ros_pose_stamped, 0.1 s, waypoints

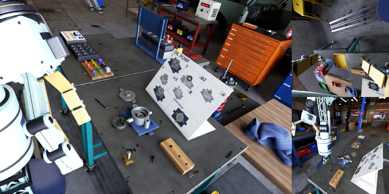R 261 -490 307, 25 -49 -84, 38 84 -39, 176. Base. Camera 199 -741 631, 53 60 -61, 81 -56 16
pose: {position: {x: 0.2611, y: -0.4899, z: 0.3073}, orientation: {x: 0.158, y: 0.945, z: -0.232, w: 0.169}}
gripper: {position: 0.1759}
base: {forward: 0.0000, left: 0.0000, turn_left: 0.000}

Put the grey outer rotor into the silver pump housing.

pose: {position: {x: 0.2612, y: -0.4887, z: 0.3083}, orientation: {x: 0.158, y: 0.944, z: -0.233, w: 0.169}}
gripper: {position: 0.1760}
base: {forward: 0.0000, left: 0.0418, turn_left: 0.000}
